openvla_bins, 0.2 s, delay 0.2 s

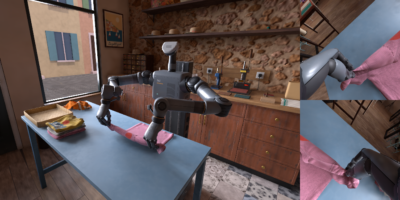R -278 157 1030, 21 81 54, -54 56 -63, 0, tips 16 40 125, 24 53 126, 6 51 126, -13 48 121. L 18 234 813, 21 81 55, 64 -54 55, 0, tips 16 -35 125, 24 -51 125, 6 -51 125, -13 -48 121. Base. Camera 562, 2 -95 -30

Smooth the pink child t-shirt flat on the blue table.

121 136 121 142 132 117 0 128 128 128 128 128 128 128 128 128 128 128 128 121 136 121 142 130 117 0 128 128 128 128 128 128 128 128 128 128 128 128 128 128 128
